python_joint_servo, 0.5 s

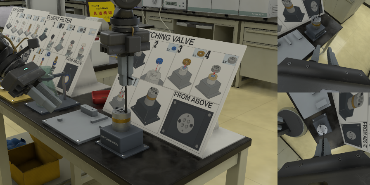R joints 98 0 -121 67 -64 18 -110, 600 -68 185, 0 0 -100, 100 -1 0, 3. L joints 32 31 -68 122 -23 -57 -117, 444 21 124, 54 -54 -65, -70 -71 0, 24. Torso joints 835. Base. Camera 194 -764 423, 51 80 -32, 84 -54 0
right.servo_j([1.702, -0.003, -2.109, 1.176, -1.117, 0.322, -1.915])
right.gripper.move(0.003)
left.servo_j([0.552, 0.539, -1.189, 2.131, -0.405, -0.990, -2.048])
left.gripper.move(0.024)
torso.move(0.835)
base.move(0.000, 0.000, 0.000)

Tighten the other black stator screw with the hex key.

right.servo_j([1.635, 0.023, -1.947, 1.132, -1.257, 0.209, -0.855])
right.gripper.move(0.000)
left.servo_j([0.554, 0.539, -1.189, 2.133, -0.410, -0.992, -2.043])
torso.move(0.834)
